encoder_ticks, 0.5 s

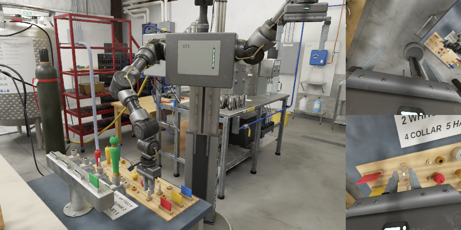R joints 68 6 -123 66 -50 -6 -1, 498 -117 62, -1 0 -100, -43 -91 0, 28. L joints -29 146 38 90 -83 47 126, 493 397 671, 0 0 -100, 0 -100 0, 110. Torso joints 920. Base. Camera 1350 267 655, -92 -30 -26, -31 95 1
2827,2116,648,2798,1480,1977,2038,28,1719,3713,2483,3072,1101,2580,3482,110,920,0,0,2048

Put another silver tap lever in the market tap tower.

2826,2116,648,2796,1481,1978,2038,3,1719,3713,2484,3072,1101,2580,3483,110,920,0,0,2048
